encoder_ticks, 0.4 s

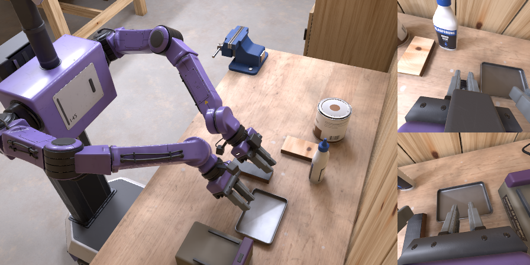R joints 104 12 61 61 59 55 50, 761 -81 59, 72 -1 -70, 0 -100 1, 24. L joints 111 1 42 57 -83 -42 81, 776 63 65, 77 0 -64, 0 -100 0, 18. Torso joints 685. Camera 965 -623 949, -37 59 -72, 89 45 -8
3234,2185,2745,2746,2716,2671,2614,24,3314,2063,2526,2693,1101,1575,2972,18,685

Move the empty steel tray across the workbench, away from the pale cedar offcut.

3196,2175,2798,2530,2945,2810,2216,24,3264,1978,2551,2592,1129,1532,2970,18,686
